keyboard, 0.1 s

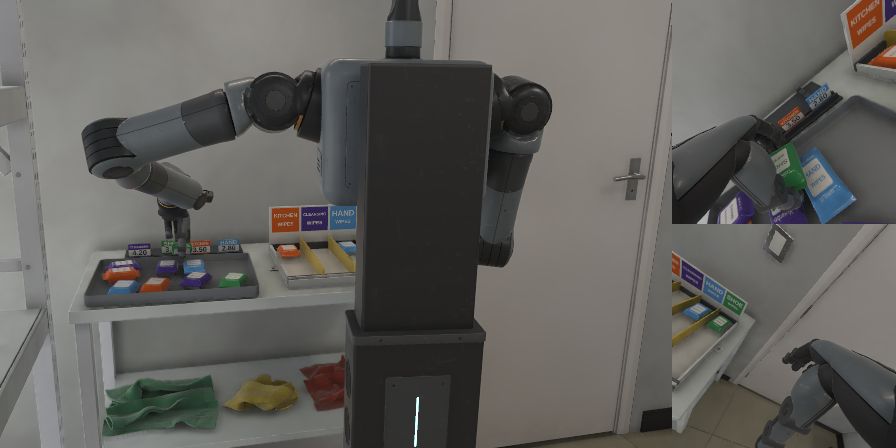R 390 259 1530, 0 100 0, -10 0 99, 96, tips 17 -13 122, 29 106 123, 6 107 125, -18 107 121. L -382 449 1529, 1 100 0, 21 0 -98, 57, tips 17 -11 124, 27 -84 125, 6 -85 124, -13 -40 63. Base. Camera 511, 0 24 97, 100 -2 0

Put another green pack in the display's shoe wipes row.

L> d20 r6 w1 x6 middle 0 1 0 ring 0 -1 -1
